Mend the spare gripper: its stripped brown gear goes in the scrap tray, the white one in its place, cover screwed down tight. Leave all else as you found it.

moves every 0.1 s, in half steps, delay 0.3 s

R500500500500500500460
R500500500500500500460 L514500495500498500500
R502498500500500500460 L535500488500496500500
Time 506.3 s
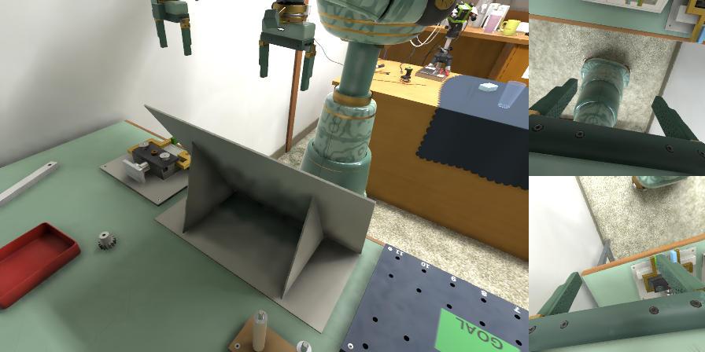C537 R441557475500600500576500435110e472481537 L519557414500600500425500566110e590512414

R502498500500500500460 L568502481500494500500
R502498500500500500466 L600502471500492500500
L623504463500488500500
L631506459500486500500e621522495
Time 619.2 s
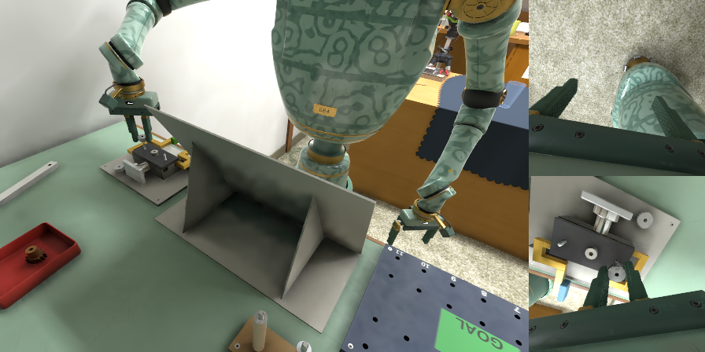C537 R427601415500600500400500498024e431524484 L629676394500600500400500493110e657565430

R500510498
R502510498
R502510500
R500510500
R500508500
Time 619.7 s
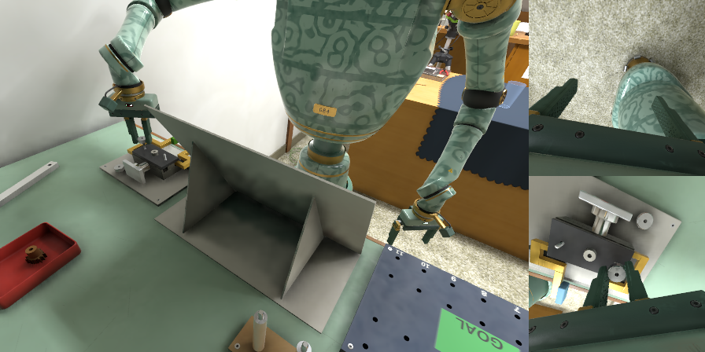C537 R427602415500600500400500499024e431525483 L629676394500600500400500493110e657565430

R500508500
R500510500
R500510500
R500506502
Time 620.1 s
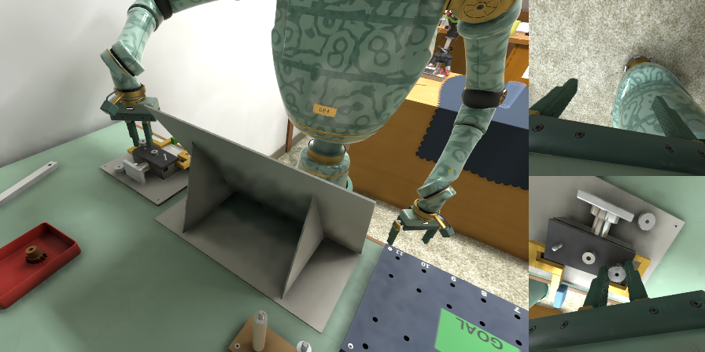C537 R427604415500600500400500499024e431526483 L629676394500600500400500493110e657565430

R500502500
hold
hold
R500502500500546500500
R500502500500592500500
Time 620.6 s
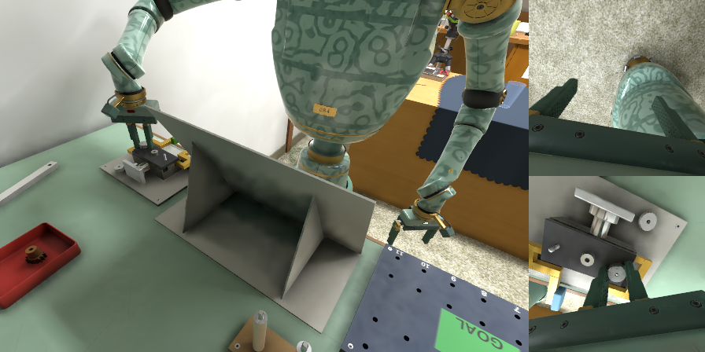C537 R427606415500600500400500499024e431527483 L630676394500600500400500493110e657565430

R500502500500610500500
R500502500500612498500
R500502500500612498500
R500502500500612500500
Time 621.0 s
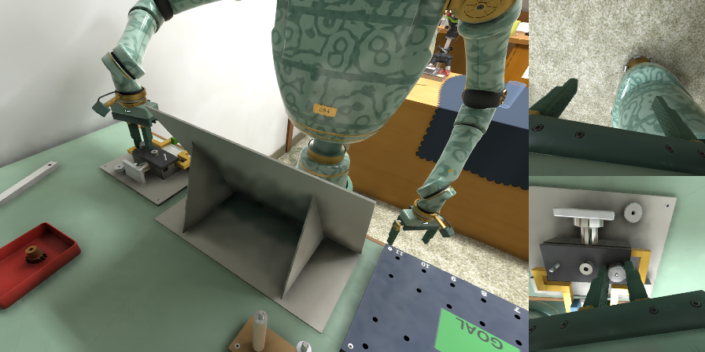C537 R427606415500600500409500541024e431527483 L630676394500600500400500493110e657565430

R500502500500612500500
R500502500500612500500
R500502500498612500500
R500502500498612500500
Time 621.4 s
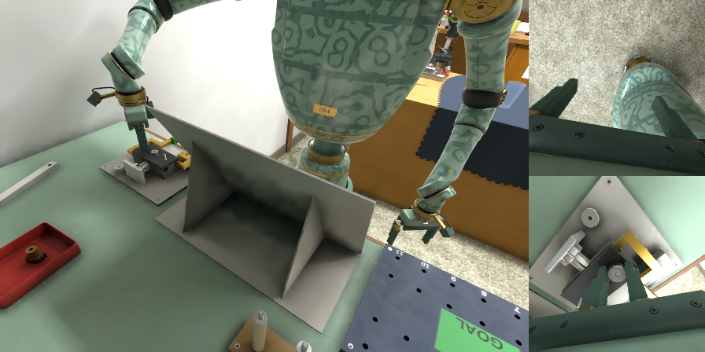C537 R427606415500600500469500595024e431527482 L630676394500600500400500493110e657565430

R500502500500612500500
R500502500500612500500
R502502500498612500500
R502502500498612500500
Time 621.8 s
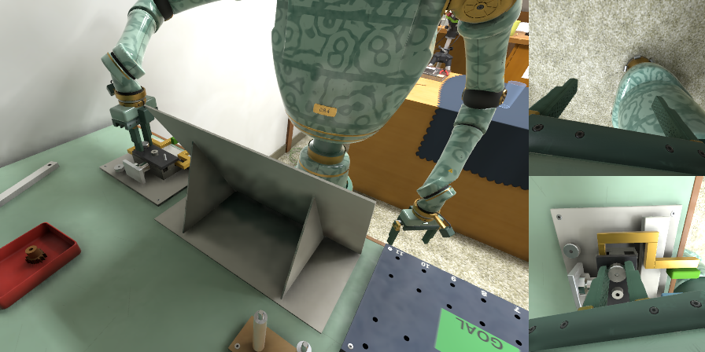C537 R427606415500600501558500581024e431526482 L630676394500600500400500493110e657565430

R502502500498612500500
R502502500500612500500
R502502500500614498500
R500502500498612500500
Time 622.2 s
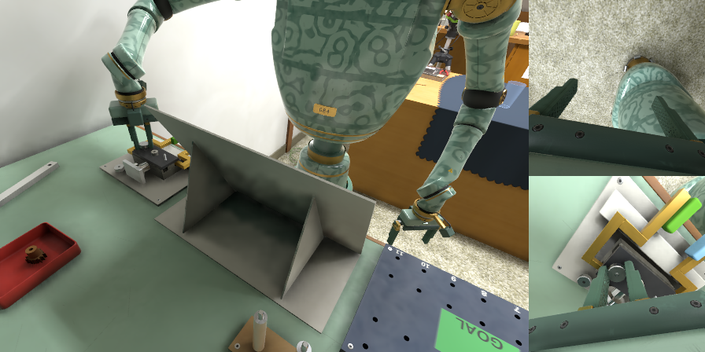C537 R427606415500600500598500522024e431526482 L629676394500600500400500493110e657565430

R500502500498612500500
R500502500498612498500
R500502500500612498500
R500502498500612500500
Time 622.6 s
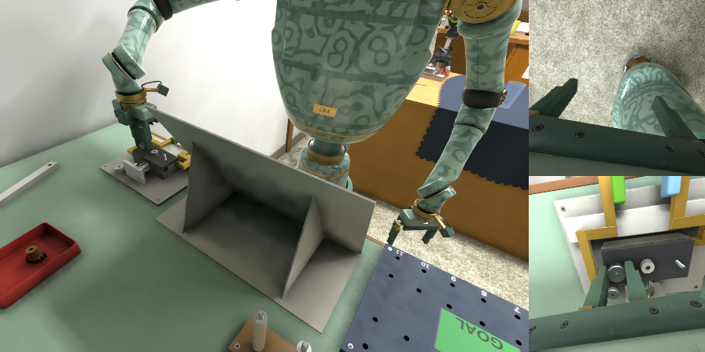C537 R427606415499600500582501442024e431526482 L630676394500600500400500493110e657565430

R500502498498612500500
R500504500498612500500
R500504500498612500500
R500504500498604500500
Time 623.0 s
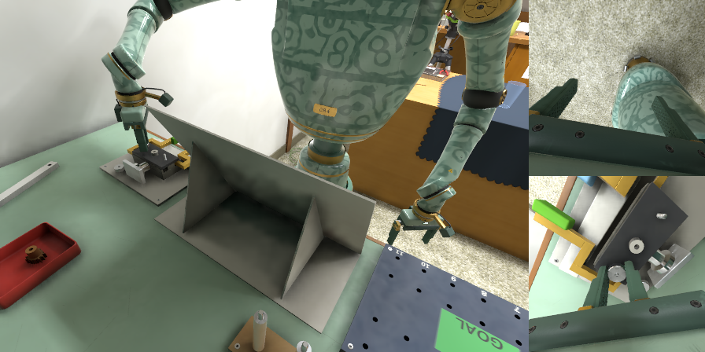C537 R427606415500600501512501401024e431526482 L630676394500600500400500493110e657565430

R500502500498566500500
hold
R500502500500504500500
hold
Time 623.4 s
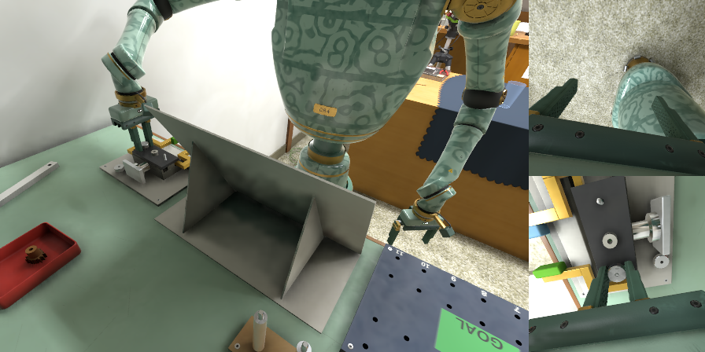C537 R427606415500600500440500420024e431526482 L630676394500600500400500493110e657565430

hold
R500500500
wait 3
R500500500500454500510
R500502500500408500509
R500502500500390500500
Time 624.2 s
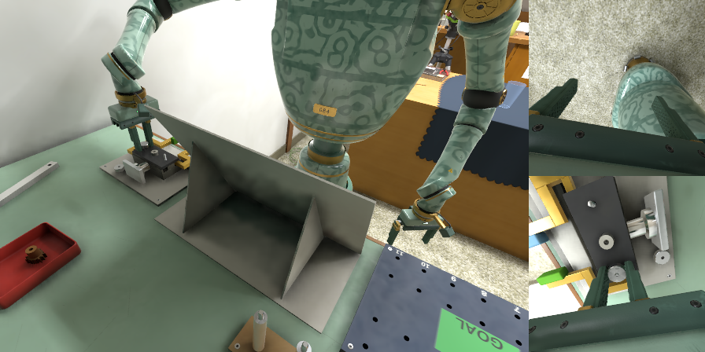C537 R427606415500600500436500423024e431526482 L629676394500600500400500493110e657565430

R500500500500390500500
R500498500500388500500
R500498500500388500500
R502500500500390500500
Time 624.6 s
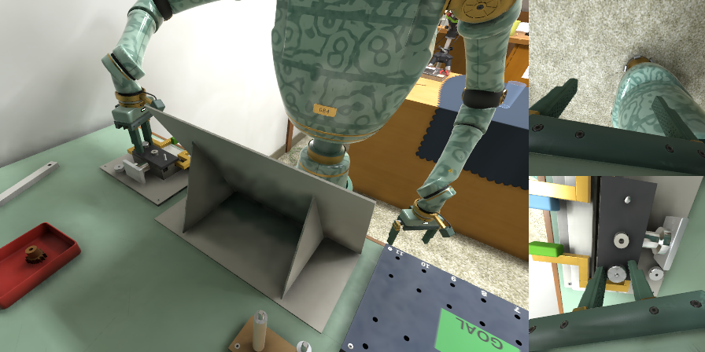C537 R427607415500600500485500401033e431526482 L629676394500600500400500493110e657565430

R502500500500390500500
R500500500500390500500
R500500500500390502500
R500500500500388502500
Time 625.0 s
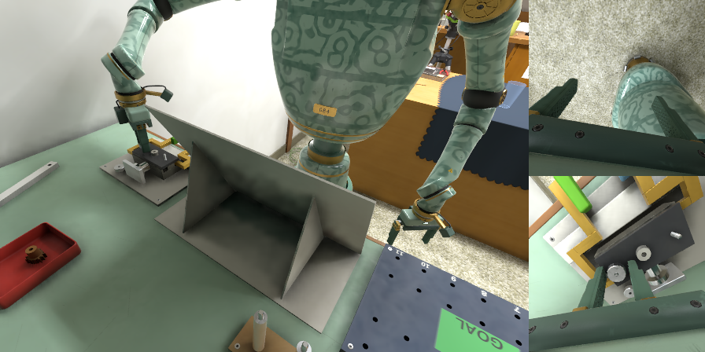C537 R427606415500600500563500423033e431526482 L629676394500600500400500493110e657565430

R500498500502388500500
R500498500502390500500
R500498500500390500500
R500500502500390500500
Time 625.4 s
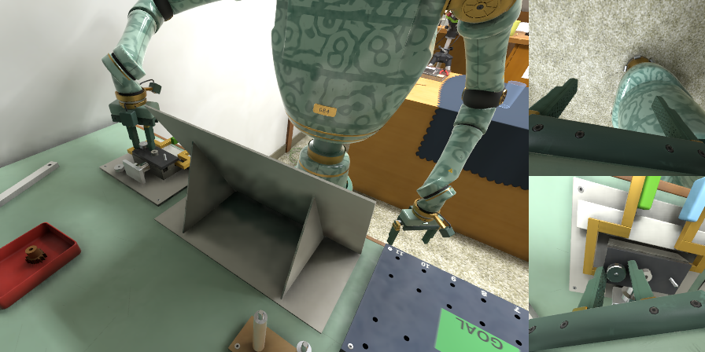C537 R427606415500600500600500495033e431527482 L629676394500600500400500493110e657565430

R500500502500390500500
R500500500500388500500
R500500500500388502500
R500500500500390502500
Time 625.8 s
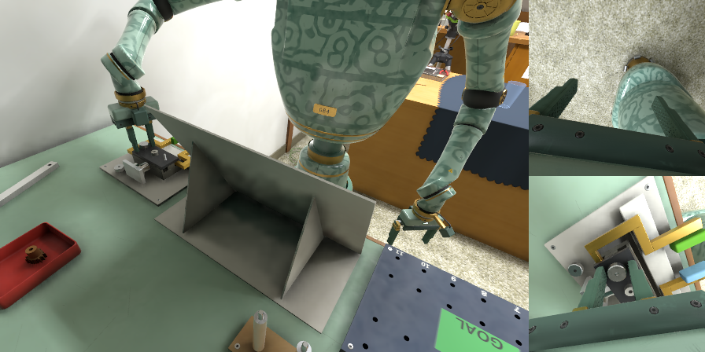C537 R427606415500600500571500570033e431527482 L629676394500600500400500493110e657565430

R502498500500390500500
R502498500500390500500
R500500500500390500500
R500500500500388500500
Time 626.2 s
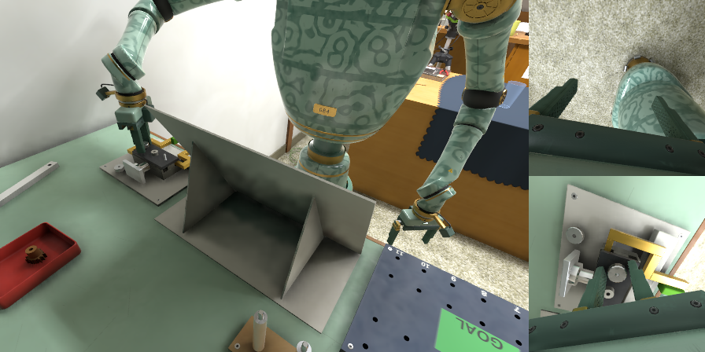C537 R427606415500600500496500600033e431527482 L629676394500600500400500493110e657565430

R500500500500388500500
R500500500500390500500
R500500500500398500500
R500498500500436500500
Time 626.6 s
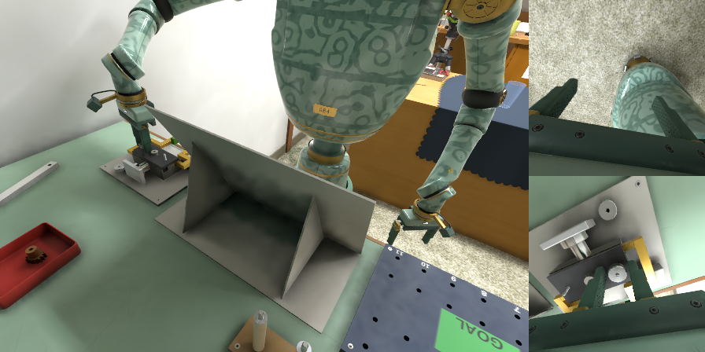C537 R427606415500600500423500564033e431527482 L629676394500600500400500493110e657565430

R500498500500476500500
hold
hold
R500500500500548500467
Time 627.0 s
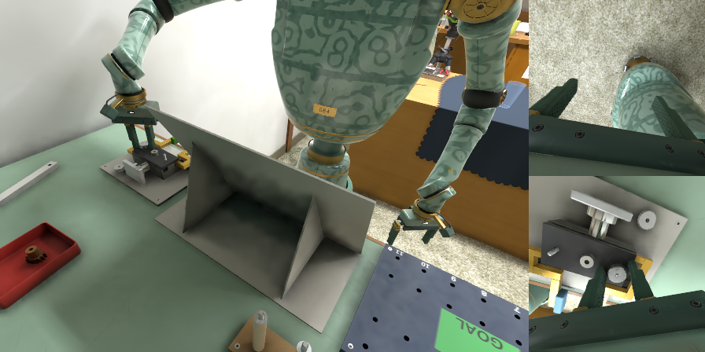C537 R427606415500600500400500500033e431528482 L629676394500600500400500493110e657565430

R500500500500594500500
R500500500500610500500
R500500502500610500500
R500500502500610500500
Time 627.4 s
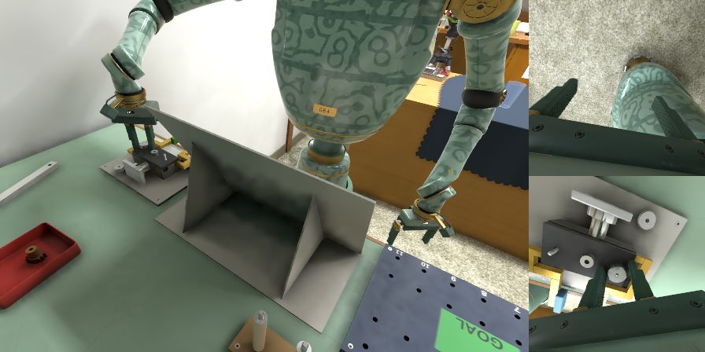C537 R427606415500600500401500512033e431528482 L629676394500600500400500493110e657565430

R502500500500610500500
R502500500500612500500
R502500500500610500500
R502500500500610500500
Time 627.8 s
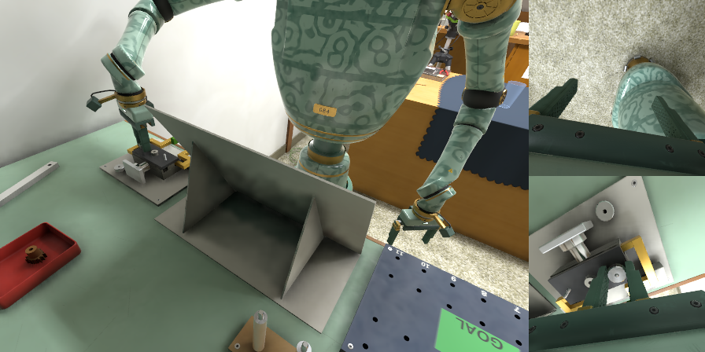C537 R427606415500600500450500587025e431527482 L629676394500600500400500493110e657565430

R502500500500610500500
R502500500500612500500
R502500500498612500500
R502500498498610500500
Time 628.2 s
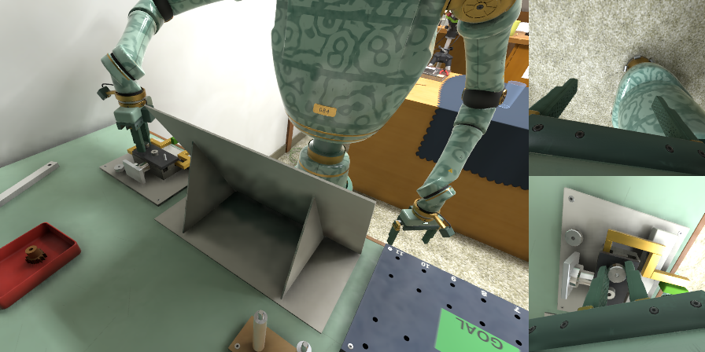C537 R427606415500600500521500598025e431527482 L629676394500600500400500493110e657565430

R502500498500610500500
R502500498500612500500
R500500498500610500500
R500500498498610500500
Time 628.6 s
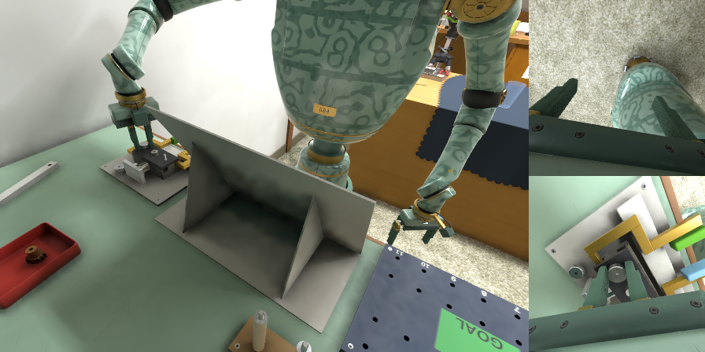C537 R427606415500600500586500550025e431527482 L629676394500600500400500493110e657565430

R500500498498612500500
R500500498500612500500
R500500498500610500500
R500500498498610500500
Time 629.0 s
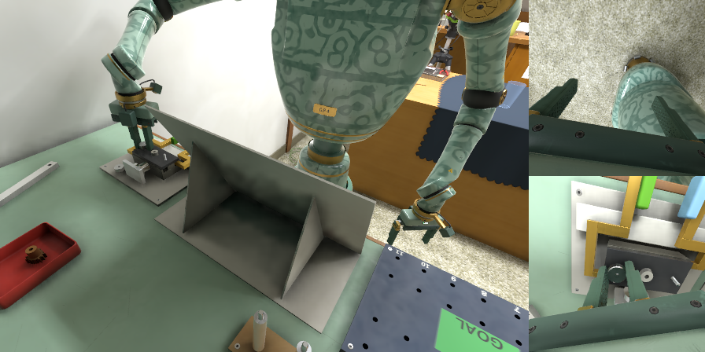C537 R427607415500600500595500470025e431527482 L629676394500600500400500493110e657565430

R500500498498610500500
R500500498498612500500
R500500500498612500500
R500500500498610500500
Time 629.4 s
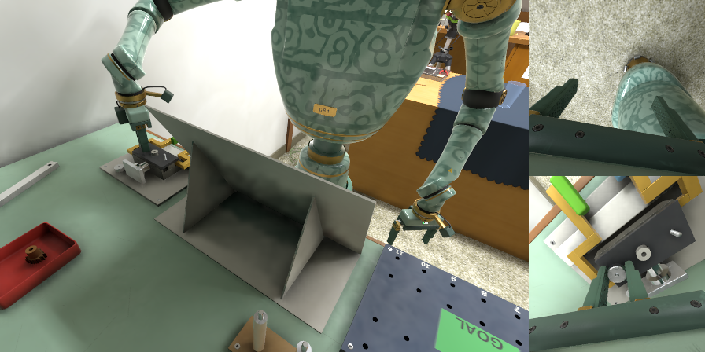C537 R427607415500600501532501405025e431527482 L629676394500600500400500493110e657565430

R500500500498602500500
R500500500498564500500
R500500500500524500500
hold
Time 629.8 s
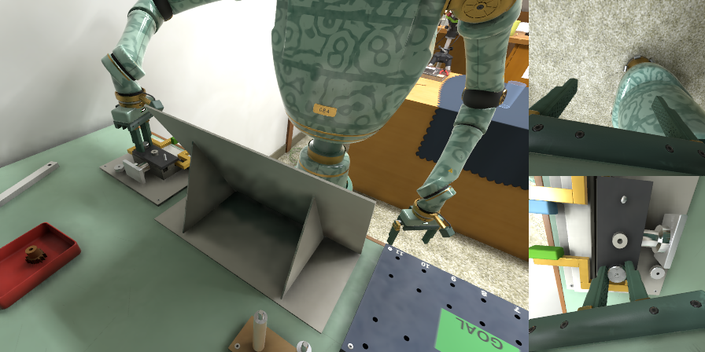C537 R427607415500600501461501408025e431527482 L629676394500600500400500493110e657565430

hold
R500500500500454500510
R500500500500406500509
R500498500500390502500
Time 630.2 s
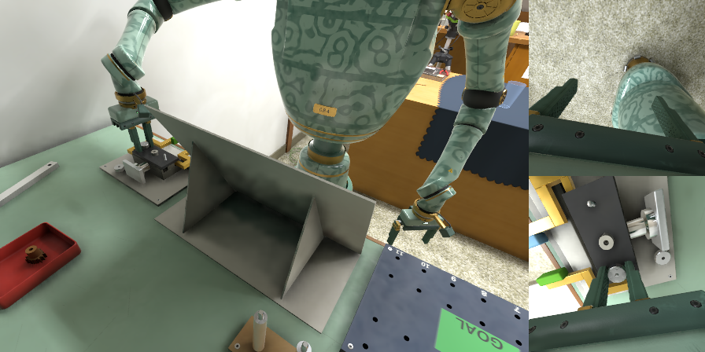C537 R427607415500600500436500423025e431527482 L629676394500600500400500493110e657565430

R500498500500390500500
R500498500500390500500
R500500500500388500500
R500500500500388500500
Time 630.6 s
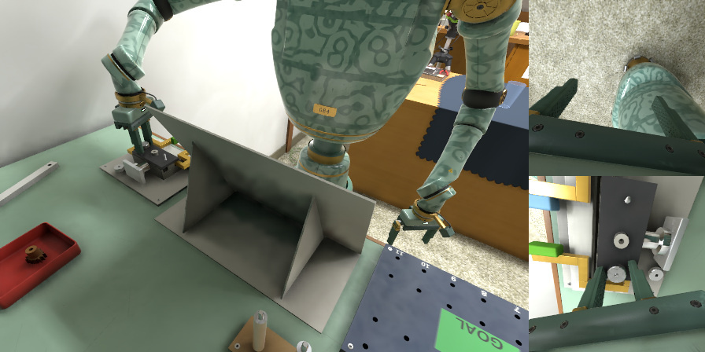C537 R427607415500600500485500401034e431527482 L629676394500600500400500493110e657565430

R500498500500390500500
R500498500500390500500
R500500500500388502500
R500500500500390502500
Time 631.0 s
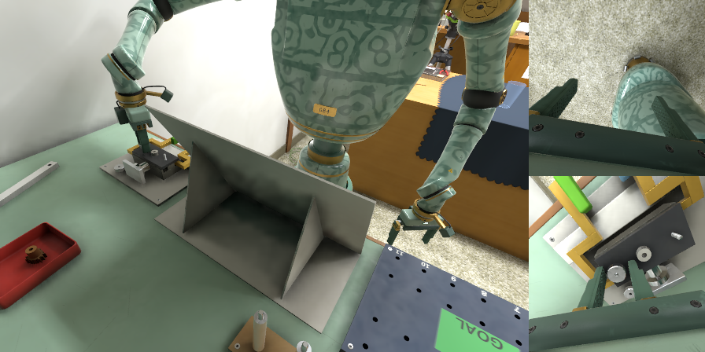C537 R427607415500600500564500423034e431527482 L629676394500600500400500493110e657565430

R500498500500390500500
R500500500500388500500
R500500500500388500500
R500500500500390502500
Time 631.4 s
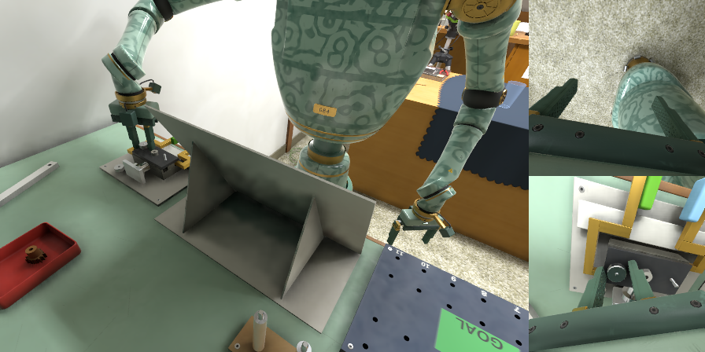C537 R427606415500600500600500505034e431527483 L629676394500600500400500493110e657565430

R500500500500390502500
R502500502500390502500
R500498502500390500500
R500498500500390500500
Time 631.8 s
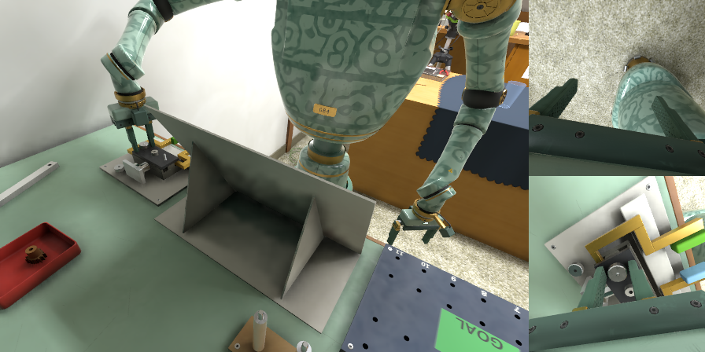C537 R427606415500600500571500571034e431527483 L629676394500600500400500493110e657565430

R500500498500390502500
R500500500500388502500
R500498500500388500500
R500498500500390500500
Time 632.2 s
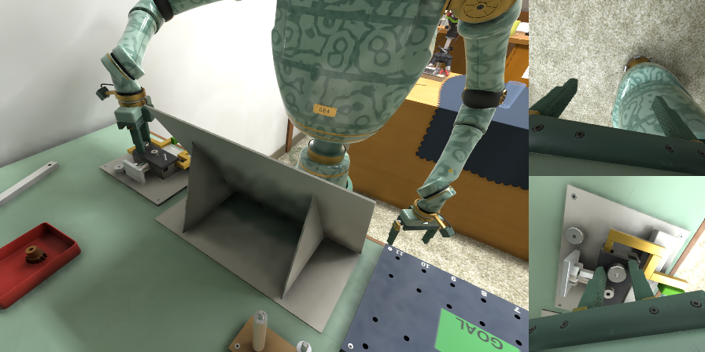C537 R427606415500600500496500600034e431527483 L629676394500600500400500493110e657565430

R500500500500390502500
R500500502500390502500
R500500500500396500500
R500500500500436500500
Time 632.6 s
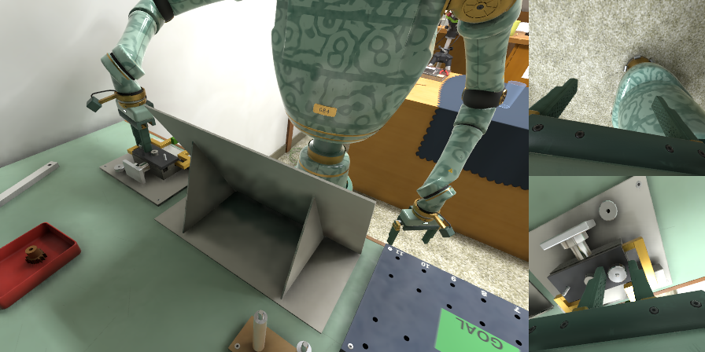C537 R427606415500600500423500564034e431527483 L629676394500600500400500493110e657565430

R500500500500478500500
hold
R500498500500500500500
R502498500500508500466
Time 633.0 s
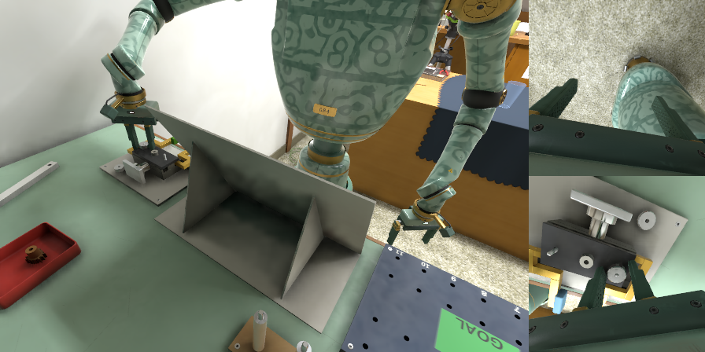C537 R427607415500600500400500500034e432528483 L629676394500600500400500493110e657565430

R502498500500546500500
R500500500500588500500
R500500500500608500500
R500500500500610500500
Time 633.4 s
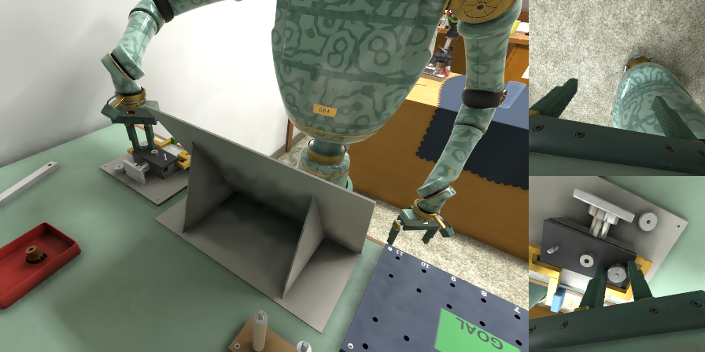C537 R427606415500600500400500505025e431528483 L629676394500600500400500493110e657565430

R500500500500610500500
R502500500500612498500
R502500500500612498500
R502500500498610500500
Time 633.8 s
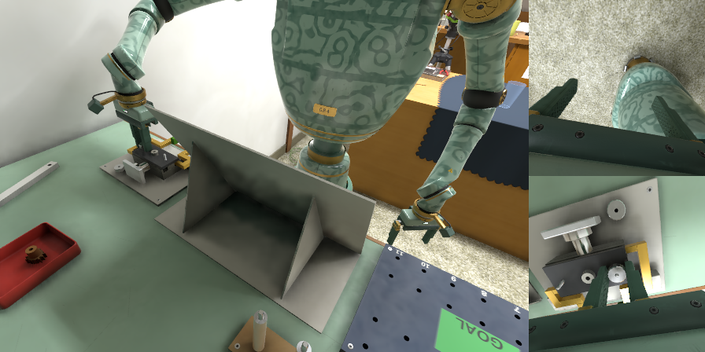C537 R427606415500600500433500575025e431527483 L629676394500600500400500493110e657565430

R502500500498610500500
R502500500498610498500
R502500498498612498500
R502500498498612498500
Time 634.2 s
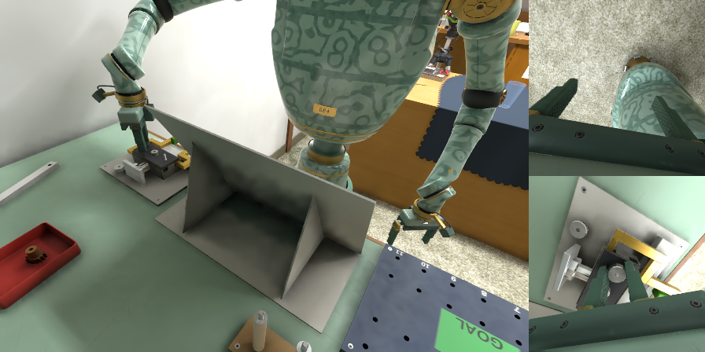C537 R427606415499600500500500600025e431527483 L629676394500600500400500493110e657565430

R502500498498610500500
R500500498500610500500
R500500498500612500500
R500500498498610500500
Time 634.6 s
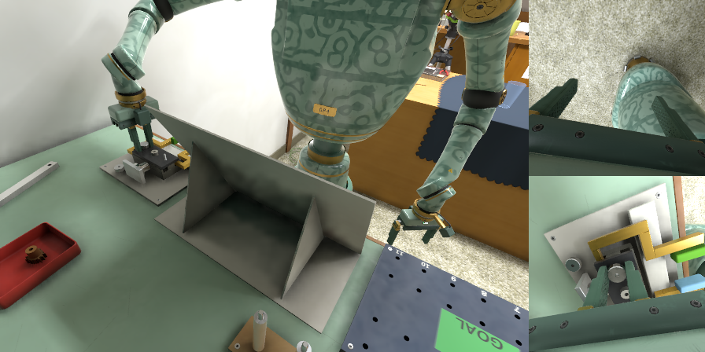C537 R427606415500600500581500559025e431527483 L629676394500600500400500493110e657565430

R500500498498610500500
R500500498498612500500
R500500498498612500500
R500500498498610498500
